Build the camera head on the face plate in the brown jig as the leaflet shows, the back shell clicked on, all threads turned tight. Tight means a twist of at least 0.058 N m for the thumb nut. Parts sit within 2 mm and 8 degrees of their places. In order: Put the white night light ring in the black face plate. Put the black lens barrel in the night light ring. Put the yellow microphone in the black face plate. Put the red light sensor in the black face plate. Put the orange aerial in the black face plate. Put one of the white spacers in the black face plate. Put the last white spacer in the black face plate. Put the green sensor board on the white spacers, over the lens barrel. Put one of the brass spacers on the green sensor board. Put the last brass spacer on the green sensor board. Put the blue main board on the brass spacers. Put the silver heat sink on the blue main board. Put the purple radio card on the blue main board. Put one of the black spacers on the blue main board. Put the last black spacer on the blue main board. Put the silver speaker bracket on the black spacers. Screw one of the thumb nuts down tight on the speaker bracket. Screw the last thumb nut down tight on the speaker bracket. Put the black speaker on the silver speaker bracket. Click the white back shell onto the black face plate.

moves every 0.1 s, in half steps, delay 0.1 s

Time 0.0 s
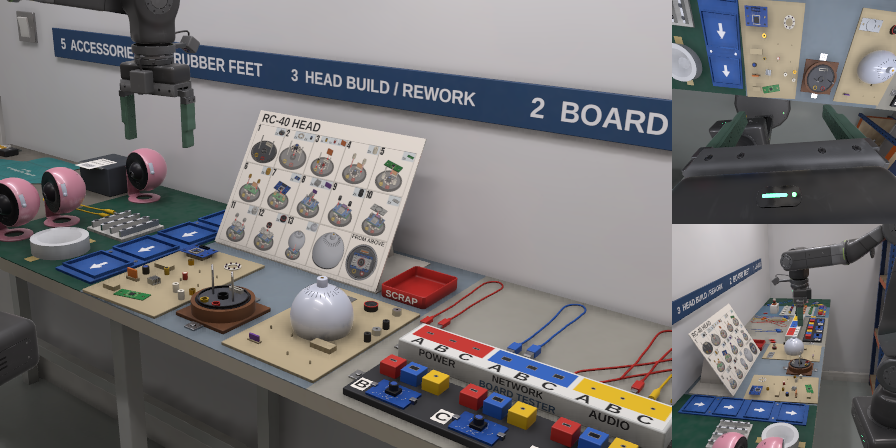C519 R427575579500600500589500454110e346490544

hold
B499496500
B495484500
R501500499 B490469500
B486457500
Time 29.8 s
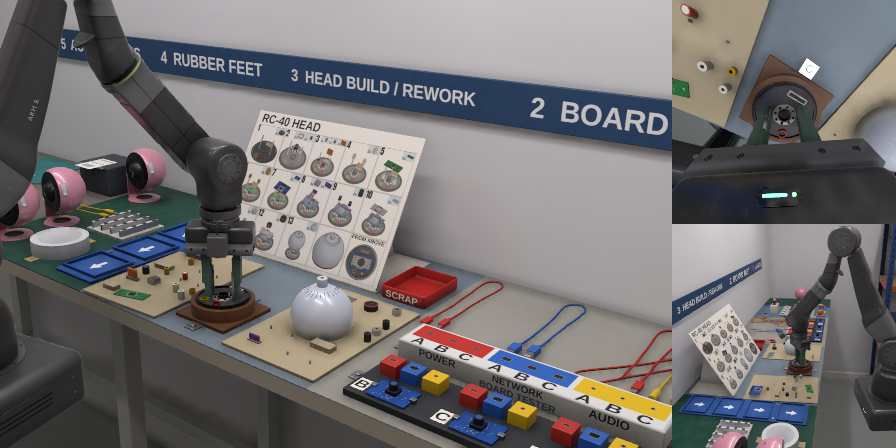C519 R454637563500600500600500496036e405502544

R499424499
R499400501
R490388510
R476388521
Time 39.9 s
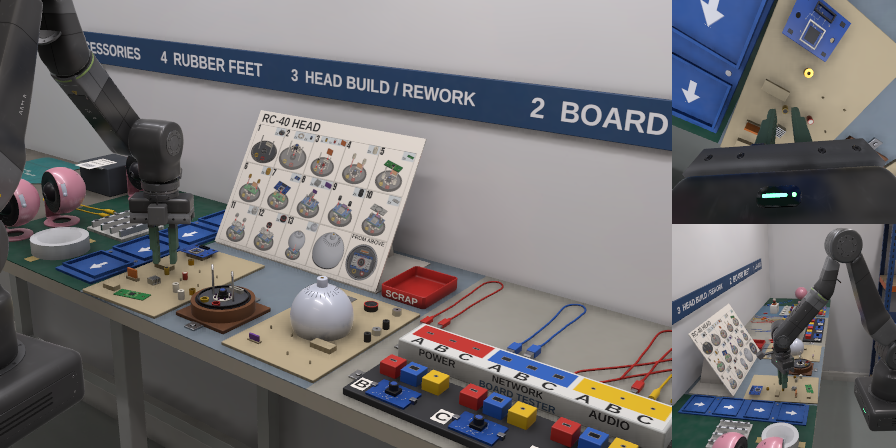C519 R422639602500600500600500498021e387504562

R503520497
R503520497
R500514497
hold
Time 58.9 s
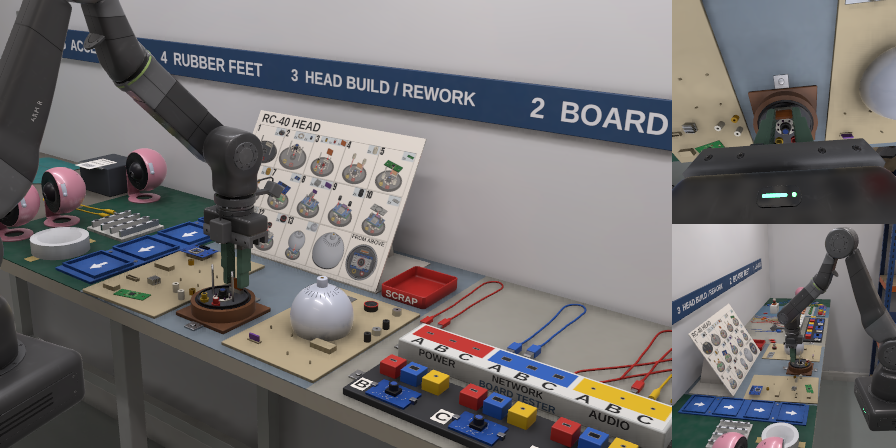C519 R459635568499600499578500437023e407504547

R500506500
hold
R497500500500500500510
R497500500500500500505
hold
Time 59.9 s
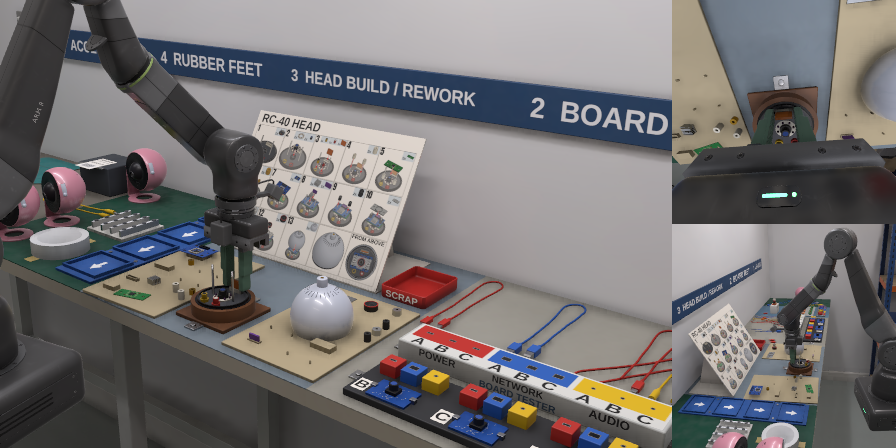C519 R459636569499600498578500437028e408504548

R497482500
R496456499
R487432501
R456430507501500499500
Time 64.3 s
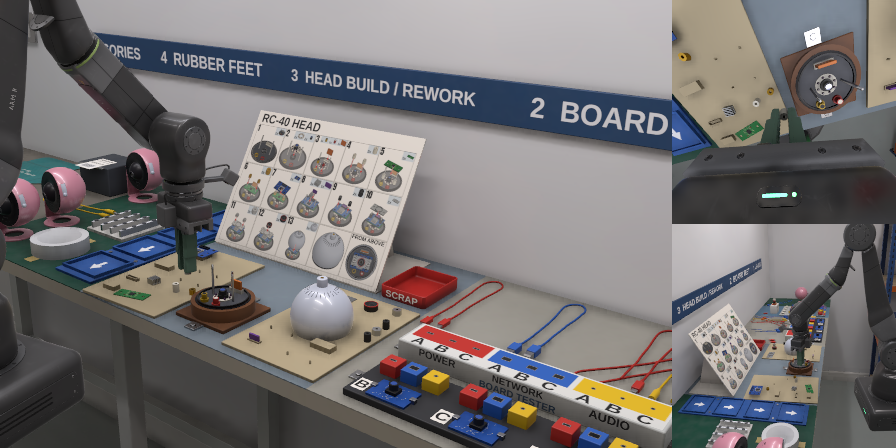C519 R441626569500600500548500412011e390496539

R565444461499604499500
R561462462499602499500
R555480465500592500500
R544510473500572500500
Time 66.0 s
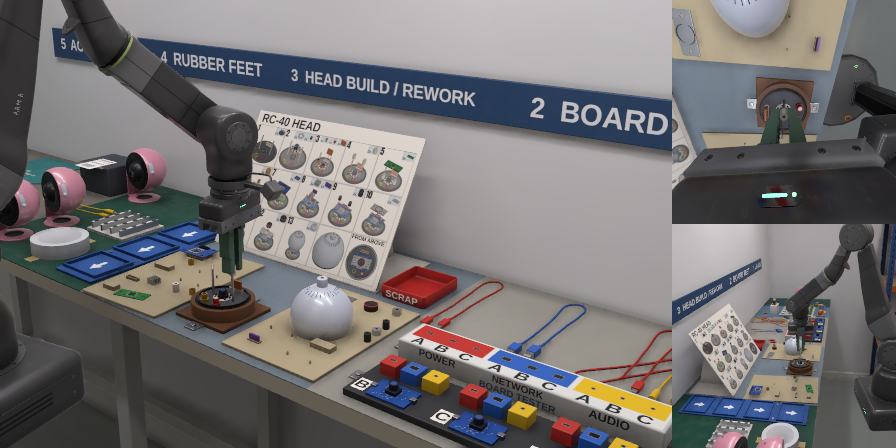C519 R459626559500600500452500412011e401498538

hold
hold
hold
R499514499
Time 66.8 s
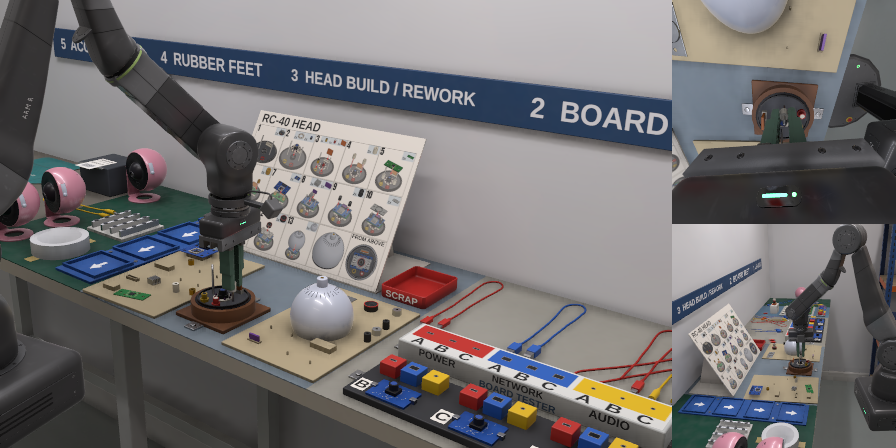C519 R459635559500600500452500412011e407502542

R499518499
hold
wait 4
R497500500500500500510
R497500500500500500505
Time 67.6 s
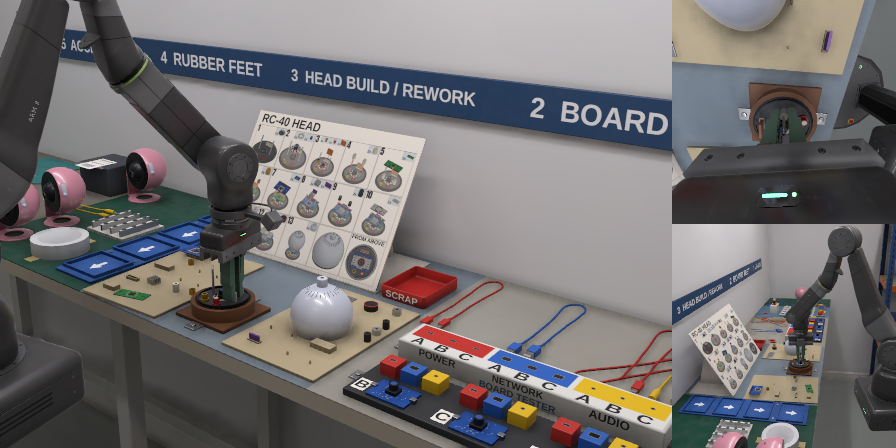C519 R459637559500600500452500412011e408503543

hold
hold
hold
hold
hold
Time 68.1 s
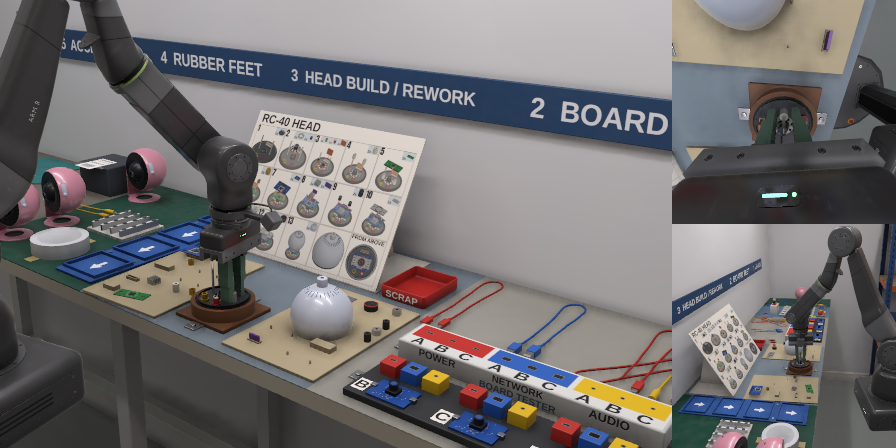C519 R459637559500600500452500412021e408503543

hold
hold
hold
R499496499
R499490499
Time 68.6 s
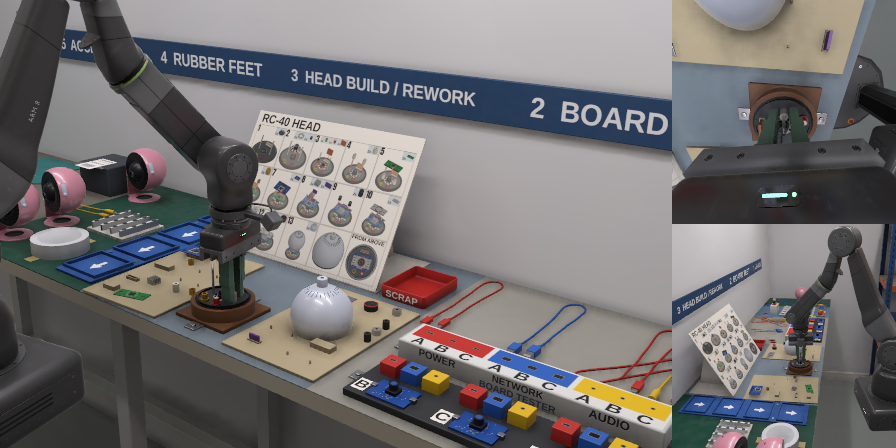C519 R459637559500600500452500412016e408503543

R497468500
R497440500
R489414508
R473396521
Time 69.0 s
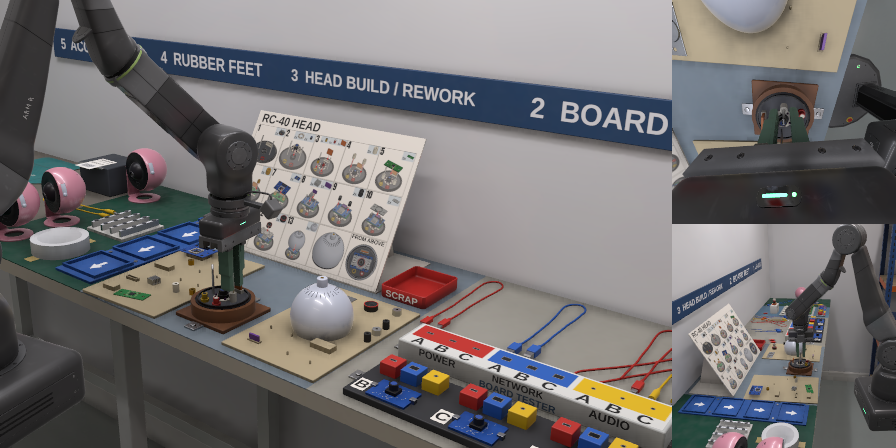C519 R459628559500600500452500412016e400498537

R447428538500502500506
R426500556
R416558566500502500500
R416580566
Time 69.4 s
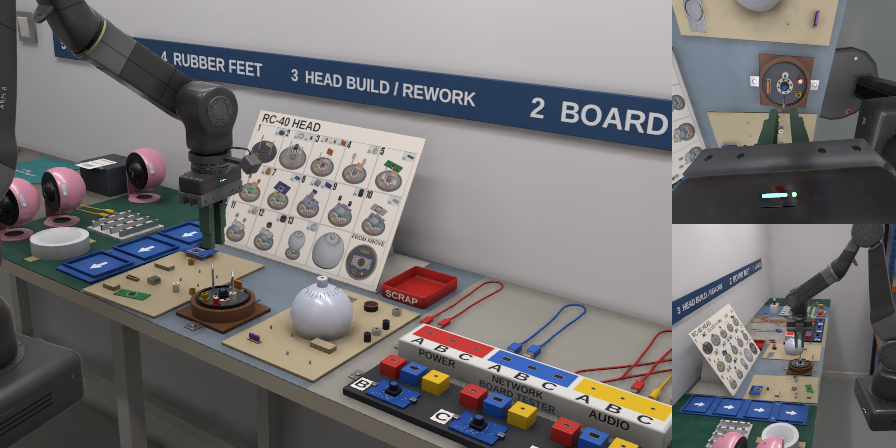C519 R446620569500600500451500413022e390495538

R426578556500502500500
R440572545
R460554528
R482530513
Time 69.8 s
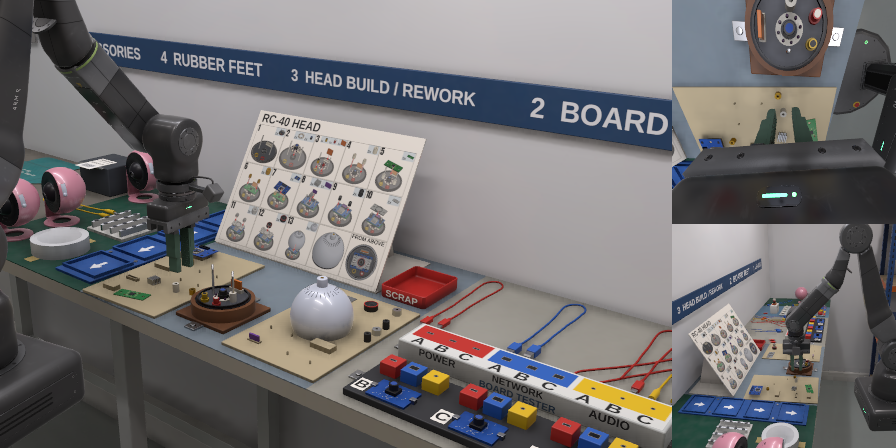C519 R431636581500600499450499414022e391500551

R494512503
R497504500
hold
hold
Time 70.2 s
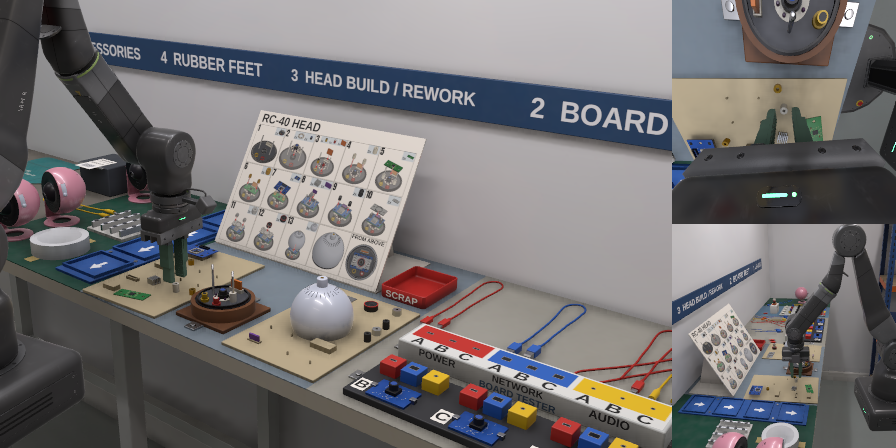C519 R430639582500600500450500414022e392501553

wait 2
R499510499
R499520499
R500520500
R500514500
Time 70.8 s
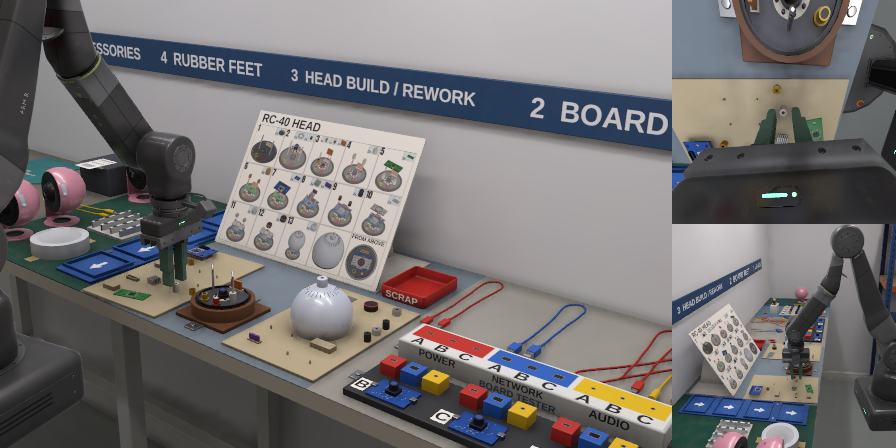C519 R430642582500600500450500414022e393502556

hold
R499502499
R499500499500500500486
hold
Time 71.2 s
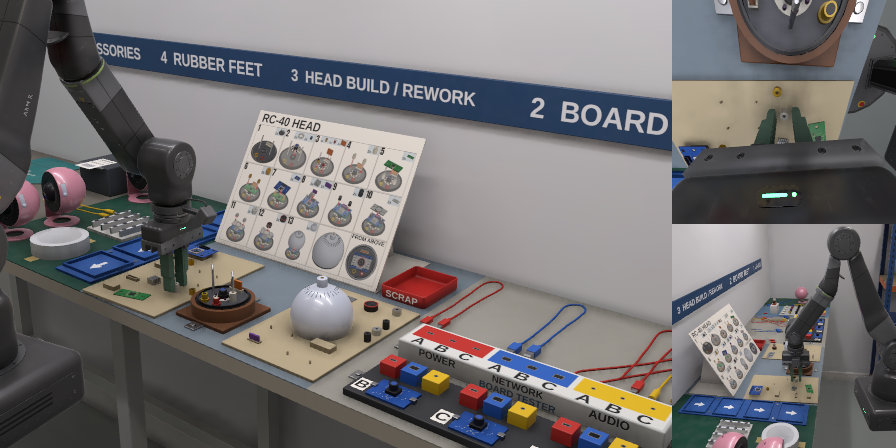C519 R430643582500600499450500414022e394503557

hold
hold
hold
hold
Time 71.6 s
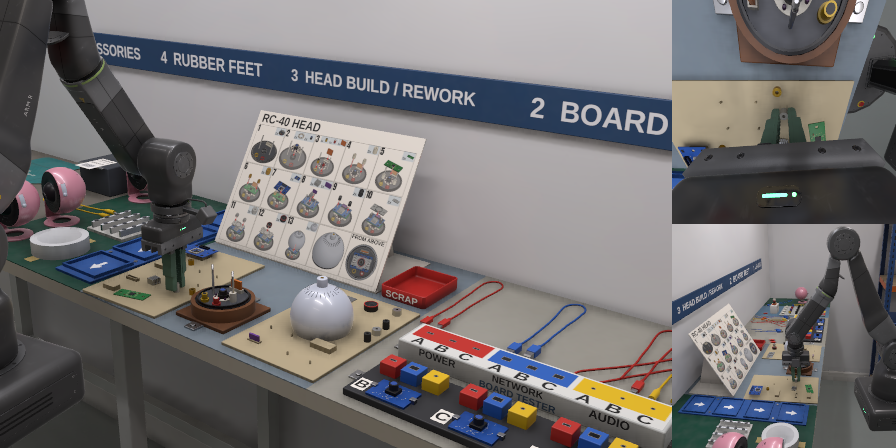C519 R430643582500600499450500414011e394503557

hold
R499498499500500500497
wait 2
R501496499
R501492499
R503480494
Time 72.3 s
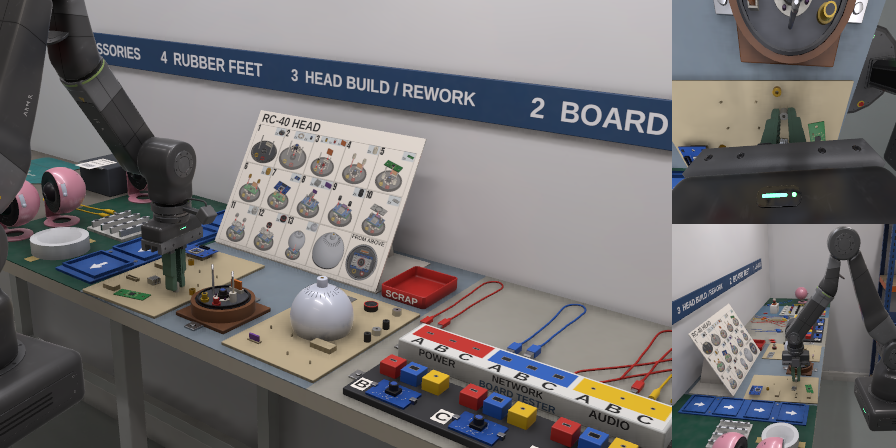C519 R430642582500600499450499414011e394503556

R511466489
R528446475
R544430462500498500500
R557422452500496500500
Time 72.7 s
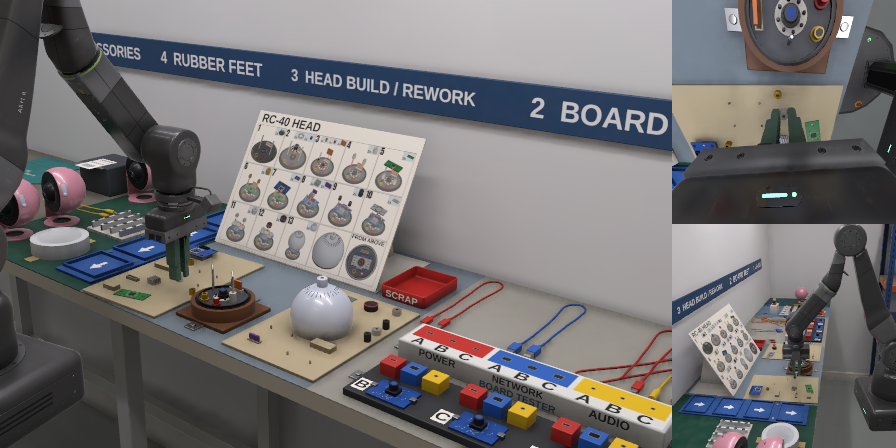C519 R435633578500600500450500413011e391498546

R561426448500496500500
R554454455500496500500
R543488466499496499500
R523506483
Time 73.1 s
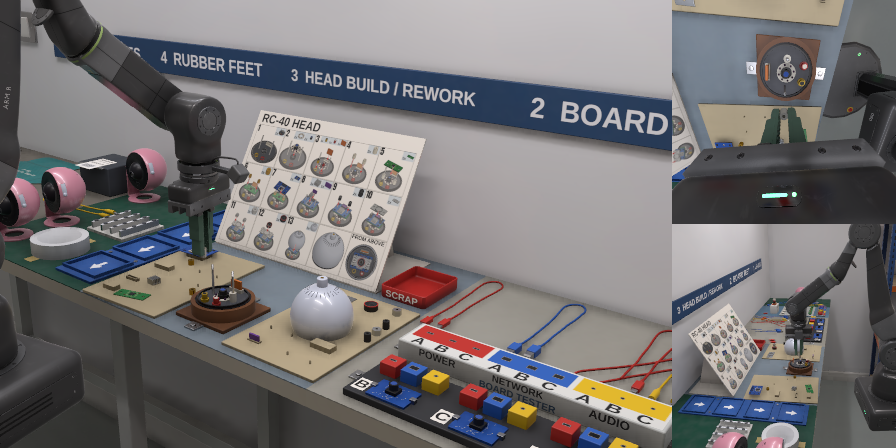C519 R447621568500600500453500412011e392495537

R506506494
hold
hold
hold
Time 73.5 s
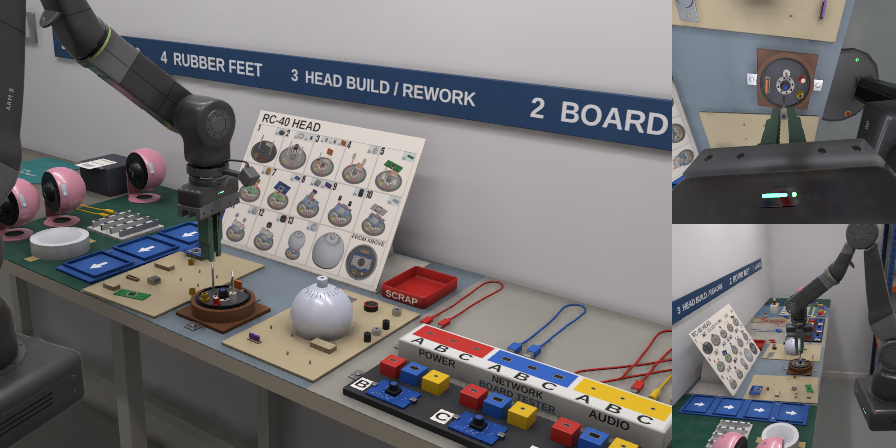C519 R449622566500600499453500412011e393496537

R499506499
R499510499
R500512500
R499512501
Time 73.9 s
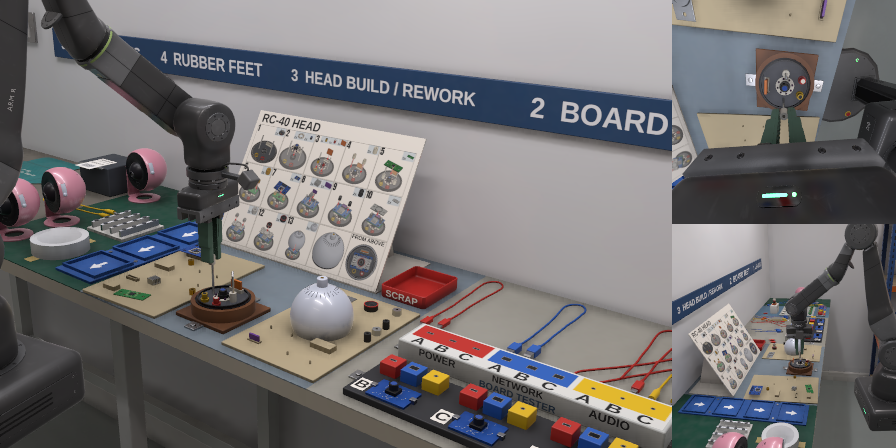C519 R449624566500600499453500412011e394496538

R497512500
R499510499
R499506499
hold
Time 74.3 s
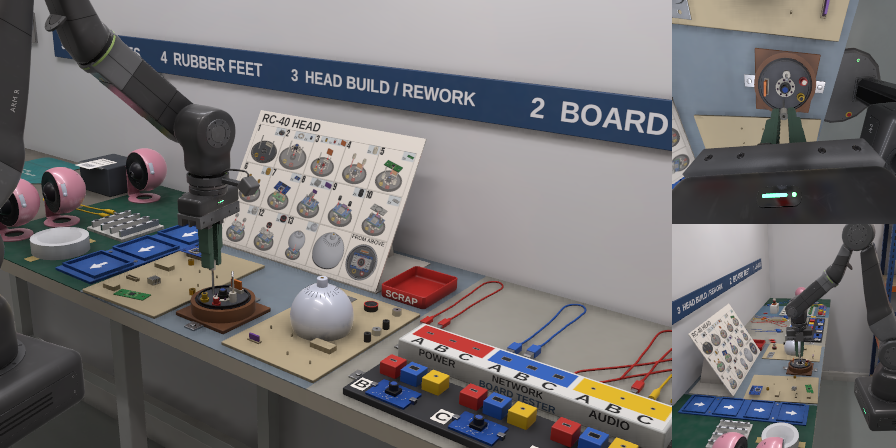C519 R449626566500600499453500412011e395497540

hold
hold
R499500499
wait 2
R500500497
hold
R500502500
R499502501
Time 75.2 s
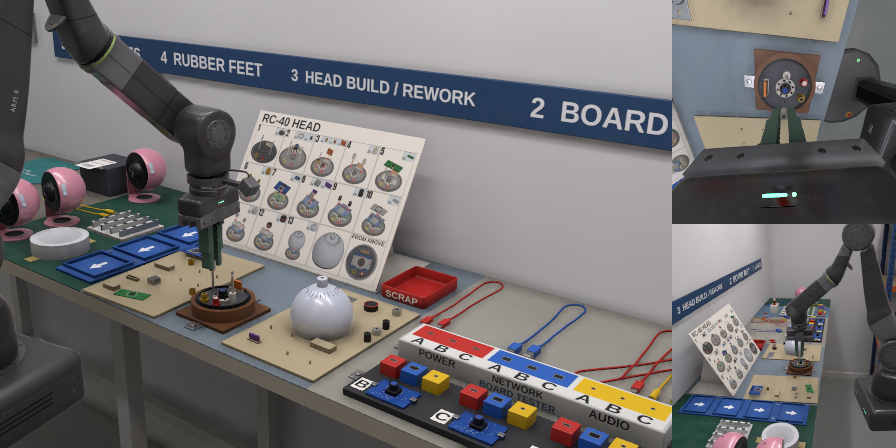C519 R449626566500600499453500412011e395497540

hold
hold
R497514500
R497530500
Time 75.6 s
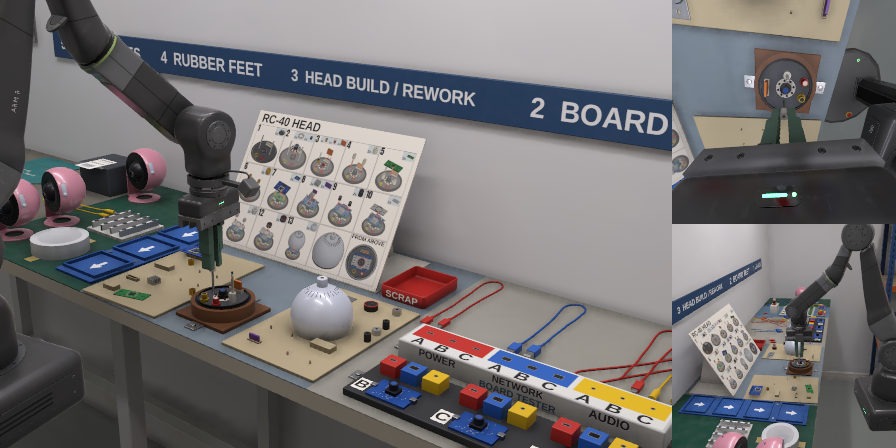C519 R449627566500600499453500412011e396498541

R497542500
R500544500
R500532500
R499518499
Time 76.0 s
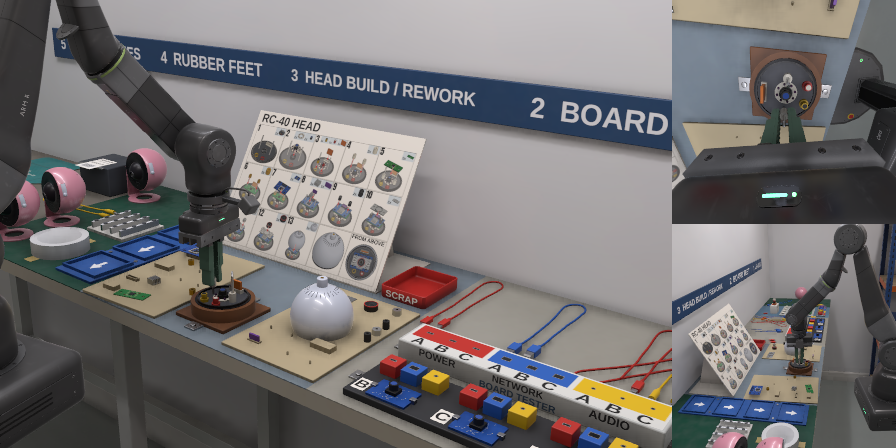C519 R449636566500600499453499412011e402501546

hold
hold
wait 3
R499500501500500500505
hold
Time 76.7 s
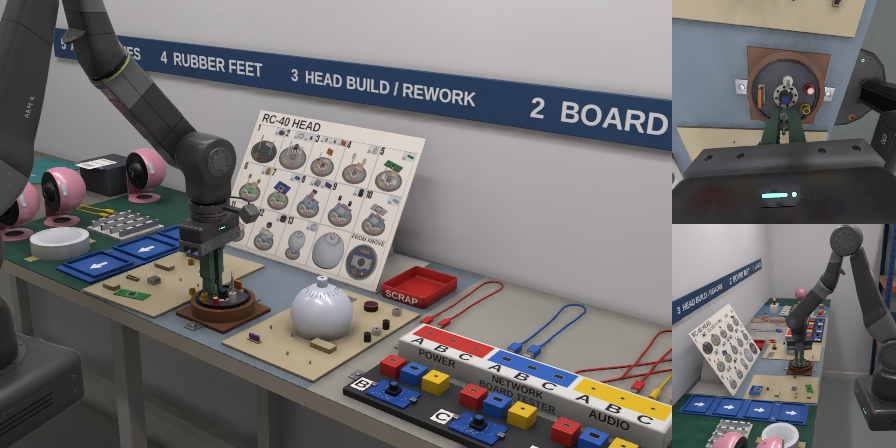C519 R449637566500600499453500412011e402501546

hold
hold
R499498499
hold
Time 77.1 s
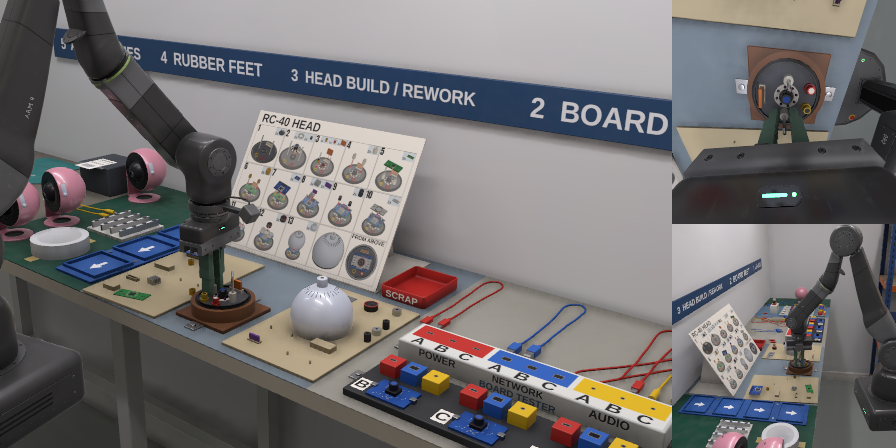C519 R449637567500600499453499412016e402502546

R499496499
R499494499
R499476499
R497452500
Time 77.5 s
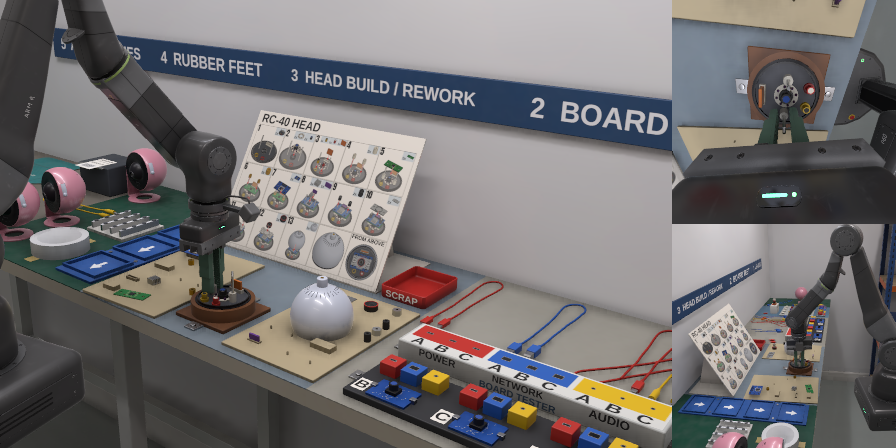C519 R449636566500600499453499412016e401500545

R492426500
R483404503
R458420511500498500500
R425466521500494500500
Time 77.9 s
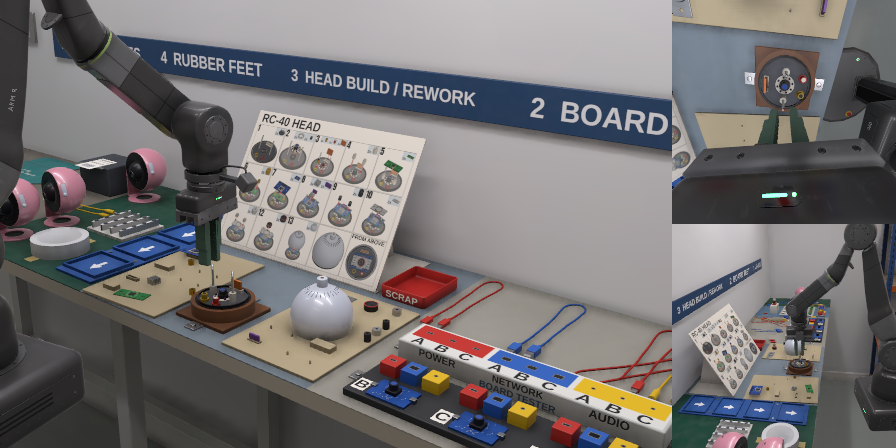C519 R447619567501600500453500412016e388494535

R407518525500492500520
R405554526501494501500
R409572525501494501500
R414578524501494501500
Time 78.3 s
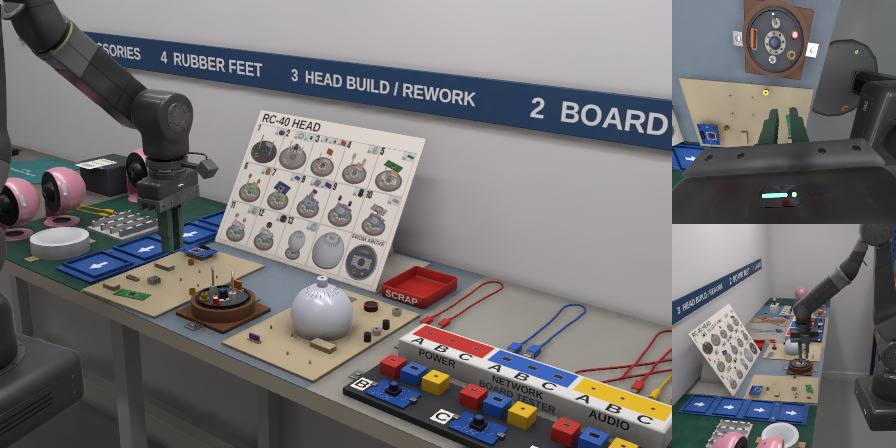C519 R427624573501600500458500409034e382494538

R424572519501496501500
R442560515501498501500
R463544508500498500500
R483524503
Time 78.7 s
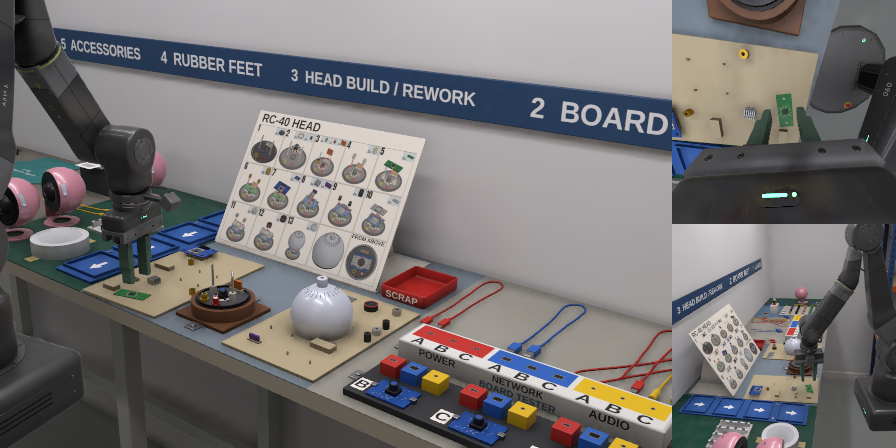C519 R412639577500600500461500408036e382498550

R496510501
R499502499501500501500
hold
hold
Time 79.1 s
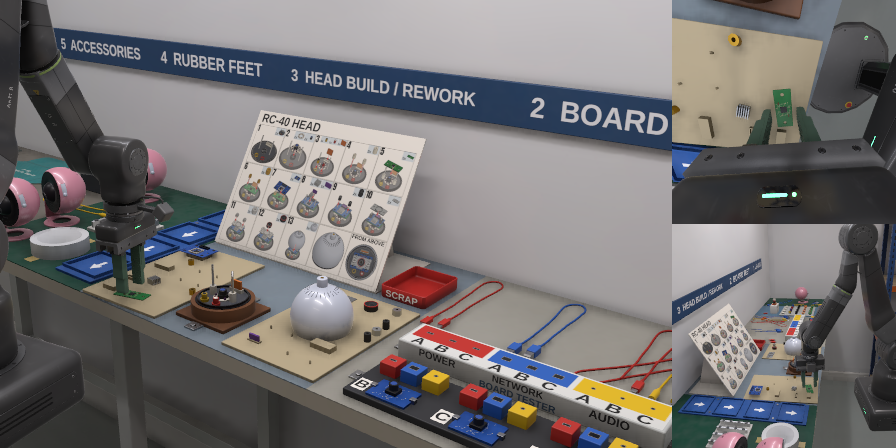C519 R411641577500600500461500408036e382498552

R500500500
hold
hold
hold
R500508500
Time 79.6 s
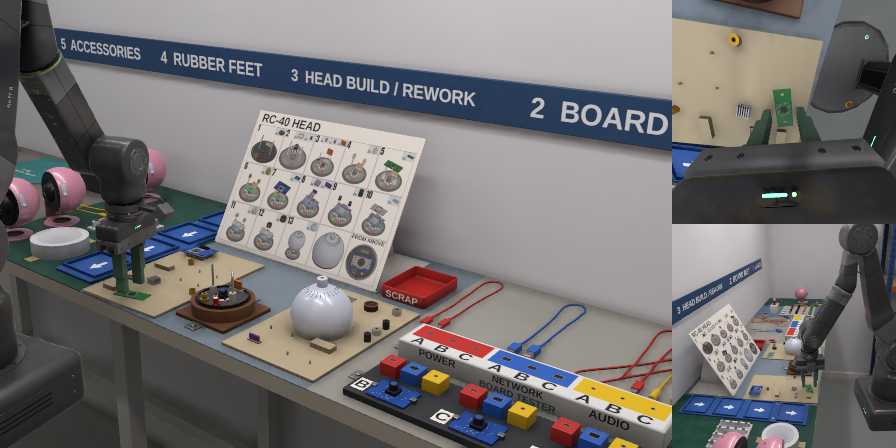C519 R411641577500600500461500408036e382498552

R500518500
R500518500
R500512500
hold
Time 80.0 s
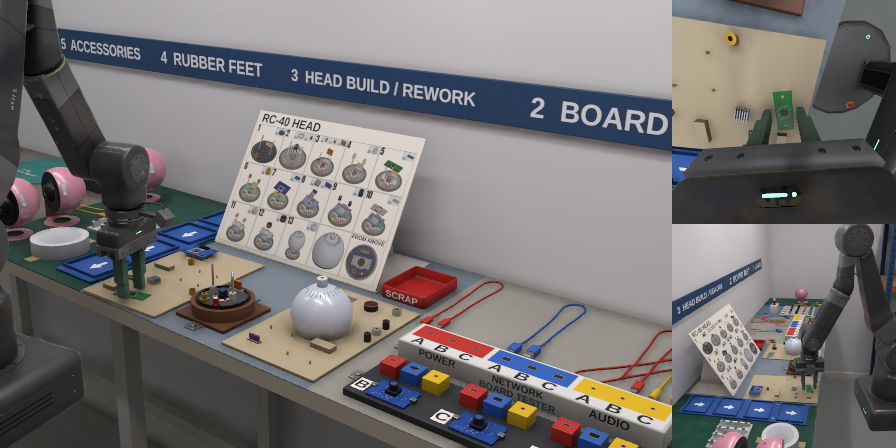C519 R411644577500600500461500408036e384500556

hold
hold
R500500497500500500484
hold
hold
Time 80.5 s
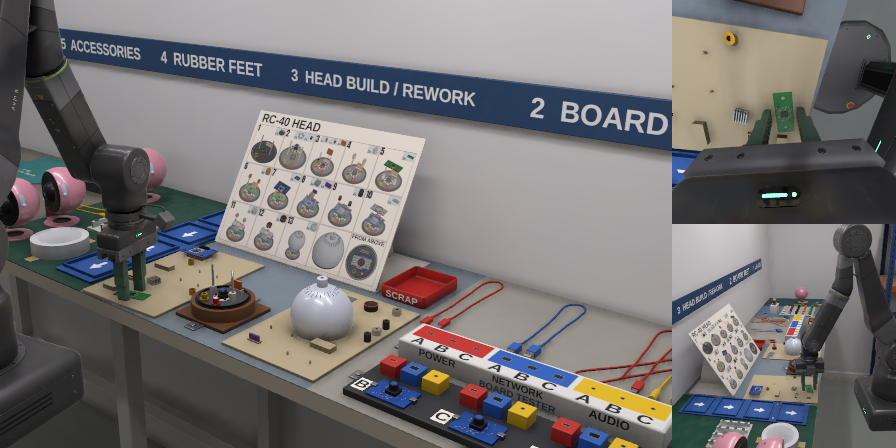C519 R411645577500600500461500408031e384500556

R500500500
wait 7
R500502500
hold
hold
R500496500
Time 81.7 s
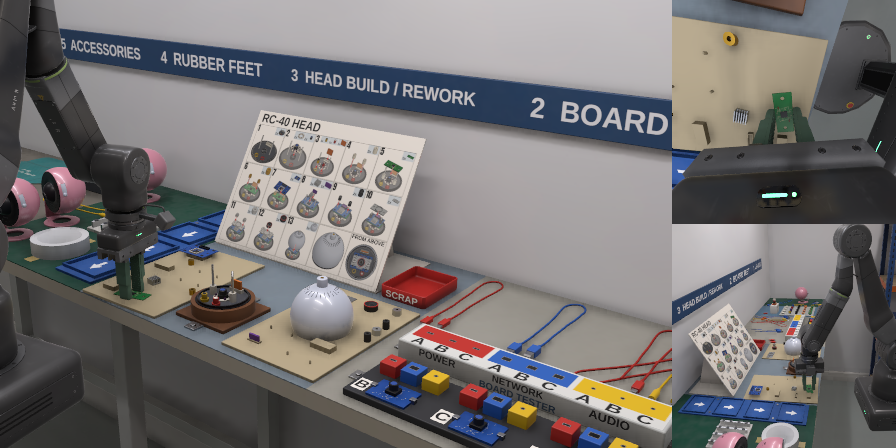C519 R411645577500600500461500408025e384500556

R501488499
R510466496
R524446490500504500500
R552438479500510500500
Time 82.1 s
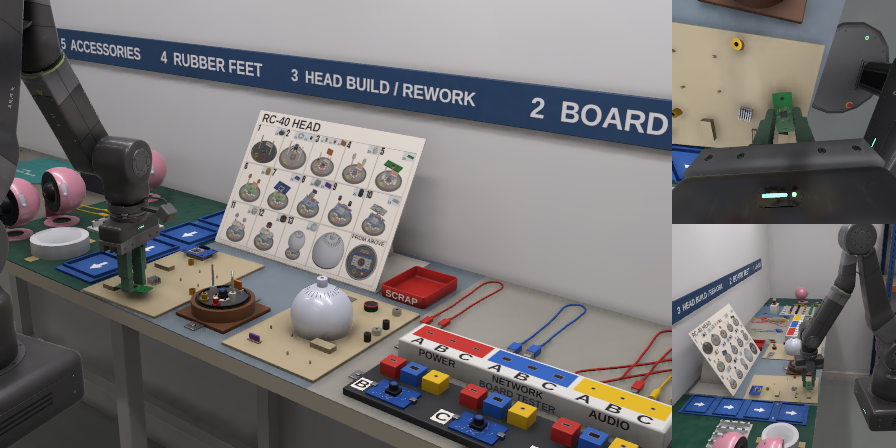C519 R414638577500600500460500408025e383497548

R582438469500516500500
R601442465500518500500
R608448464499520499500
R609454462499520499500
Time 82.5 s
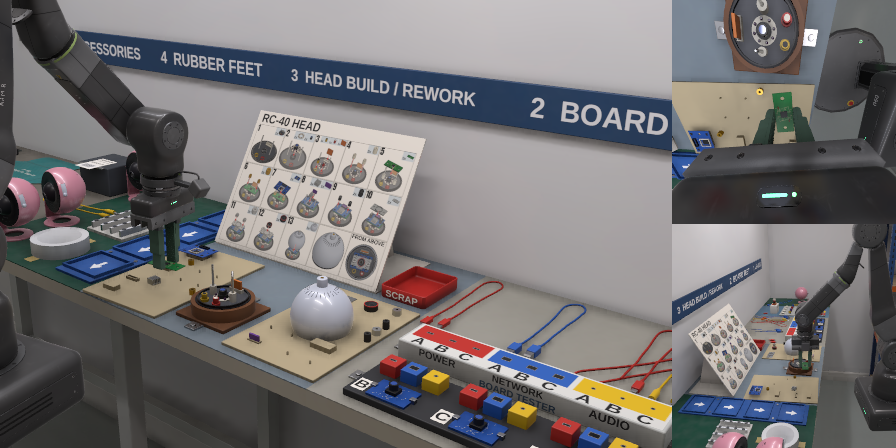C519 R435625569499600501448500415025e386494537

R602464464499518499500
R582492469499514499500
R558516479499510499500
R530520490499506499500
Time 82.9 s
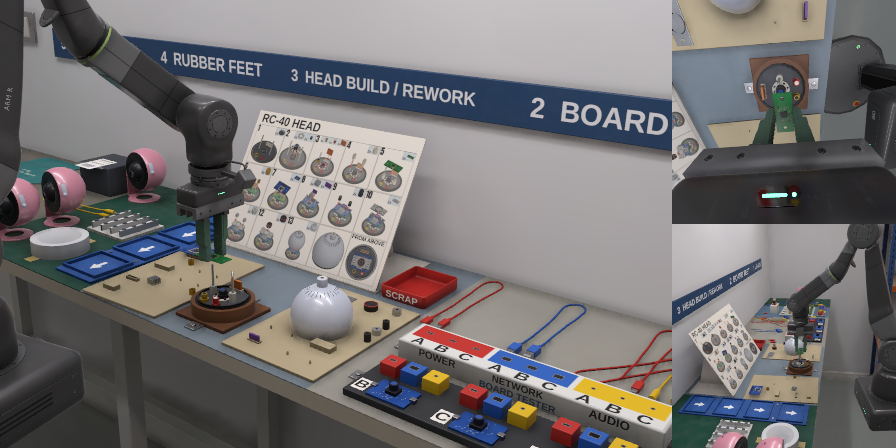C519 R453622563500600501439500421025e395496537

R509512497
hold
hold
hold
hold
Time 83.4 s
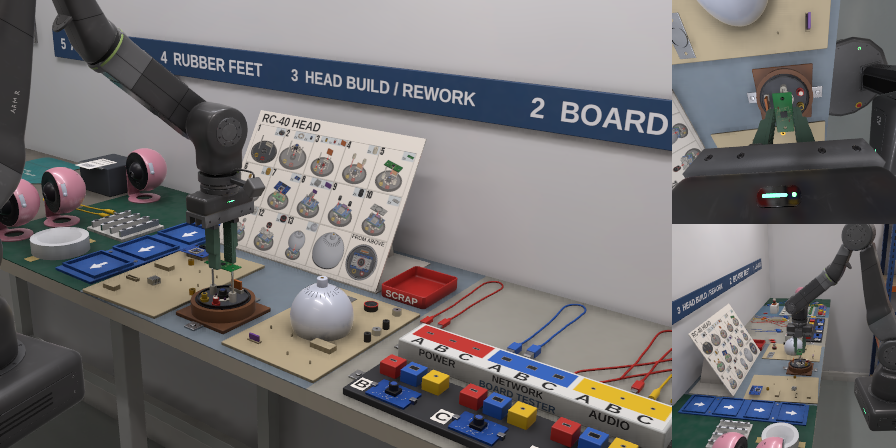C519 R454624563500600500438500422025e397497538

hold
R497498500
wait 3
R499504499
R499510499
R499512499
R497510500
